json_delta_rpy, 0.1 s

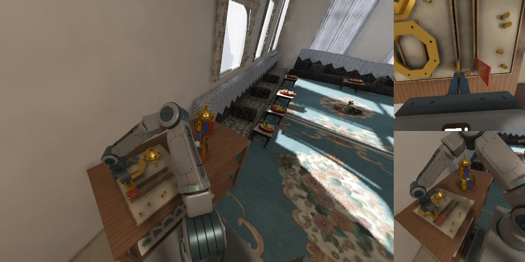R 541 127 112, 0 0 -100, -100 0 0, 3. Base. Camera -12 122 794, 58 -54 -61, -68 -74 1

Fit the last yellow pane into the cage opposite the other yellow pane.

{"arm": {"position": {"x": -0.3, "y": -6.9, "z": 19.5}, "rotation": {"roll": 0.0, "pitch": 0.0, "yaw": 1.3}, "grip": 0.00}}
